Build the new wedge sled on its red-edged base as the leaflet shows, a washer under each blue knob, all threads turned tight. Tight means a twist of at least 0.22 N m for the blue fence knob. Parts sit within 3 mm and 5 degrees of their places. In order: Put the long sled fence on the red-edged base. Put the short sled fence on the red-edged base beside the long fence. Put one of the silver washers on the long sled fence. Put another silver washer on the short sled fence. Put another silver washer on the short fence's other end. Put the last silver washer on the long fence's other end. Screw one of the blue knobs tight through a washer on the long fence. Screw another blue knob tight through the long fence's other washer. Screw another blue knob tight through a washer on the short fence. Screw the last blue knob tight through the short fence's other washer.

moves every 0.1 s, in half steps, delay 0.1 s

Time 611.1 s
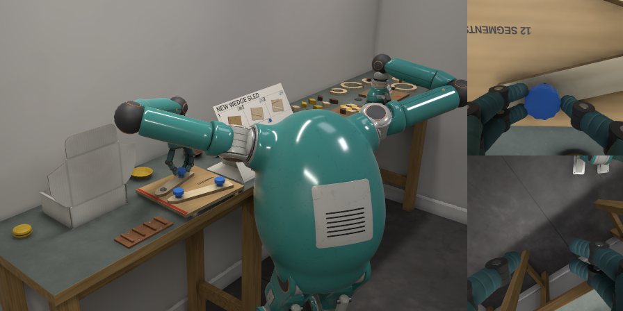C523 R634673728500600500404500473049t500466646i512532647m488532647e688627678 L449697680500600500432500427031t500524645i512475647m488475646e423625612

L497500501500596500500m500510497
L499500502500616500500t500488496i500512497m500511497
L499500502500618500500t500490497i500510498m500509498
L499500502500620500500t500492498i500509498m500507498
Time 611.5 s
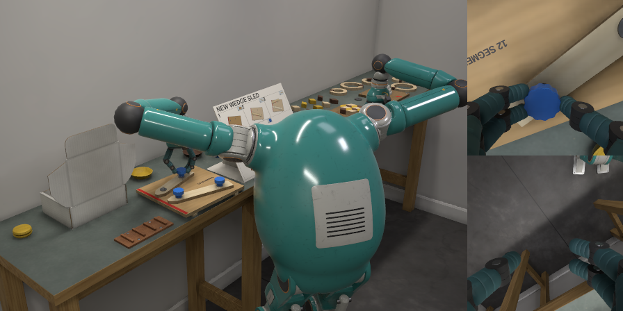C523 R634673728500600500404500473049t500466646i512532647m488532647e688627678 L449697681500600500403500475028t500522644i512476646m488477646e423625612

L499500502500620500500
L500500500500620500500t500491497m500508498
L500500500500620500500t500490497i500510497
L500500500501620498500t500489496m500509497
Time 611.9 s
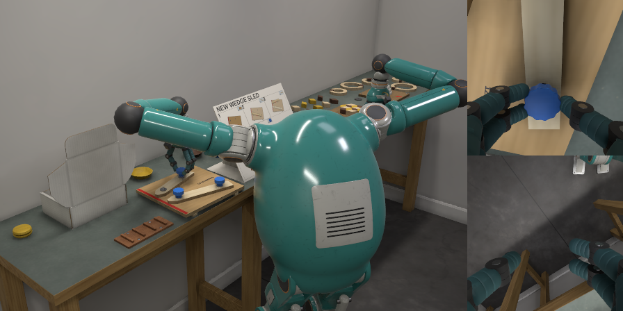C523 R634673728500600500404500473049t500466646i512532647m488532647e688627678 L449697681500600500420500560028t500522645i512476646m488477646e422626613

L500500500501620498500t500490497m500509498
L500500500500618500500
L502500501500620500500m500508498
L501500498500620500500
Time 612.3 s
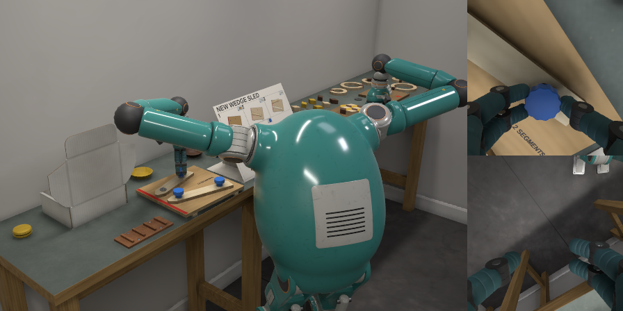C523 R634673728500600500404500473049t500466646i512532647m488532647e688627678 L450697681500600500497500600028t500522645i512477646m488477646e422626613

L501500498501620498500
L501500498501620498500t500492498i500507499m500506499
L500500500501620498500t500491497i500508498m500507498
L500502500502620501500t500494498i500505499m500504499
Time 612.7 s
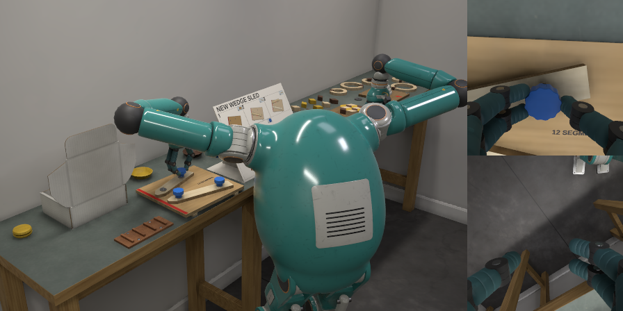C523 R634673728500600500404500473049t500466646i512532647m488532647e688627678 L450697681500600500576500565028t500522645i512477646m488477646e422626613

L501502498502620501500
L499500497501620498500t500493498i500506499
L498502499499620497500t500492498m500505499
L498502499500622500500t500494499i500505499m500504499
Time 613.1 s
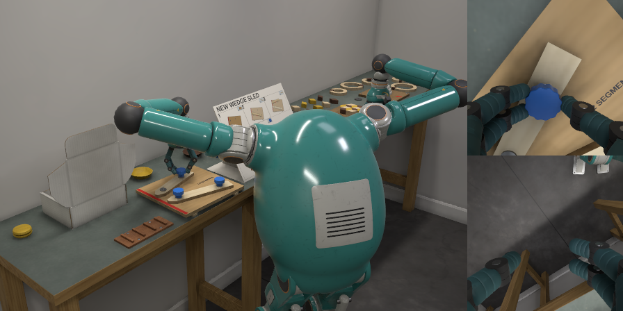C523 R634673728500600500404500473049t500466646i512532647m488532647e688627678 L450697680500600500599500483029t500523645i512477646m488477646e423625612

L498500499502620501500t500493498
L498502499501620498500t500492498i500506499m500504499
L498502499501620498500t500493498i500505499m500503499
L498500499500620500500t500494498i500504499
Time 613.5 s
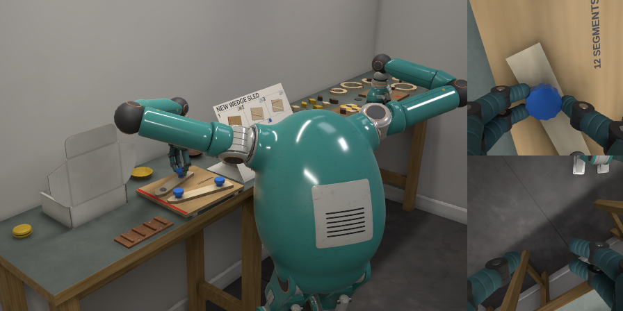C523 R634673728500600500404500473049t500466646i512532647m488532647e688627678 L450697680500600500548500412029t500523645i512477647m488477646e423625612

L498502499500608500500t500496499i500503499m500502499
L500502500500566500500t500499500i500501500m500501500
Lt500501500i500499500m500499500
Lt500502500i500498500m500498500
